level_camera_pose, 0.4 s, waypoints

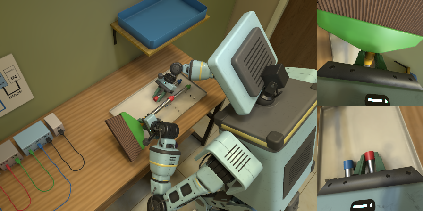R 68 1265 961, -50 72 -48, -70 0 71, 25. L -14 1122 696, -56 63 54, -45 -78 45, 26. Base. Camera 1285, 5 81 58, 100 -6 0
R517816490450572452430500571025 L497780424444563554455422545026 B500500500

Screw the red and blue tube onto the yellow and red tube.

R517807490455579457430499571001 L497780424444563554455422545000
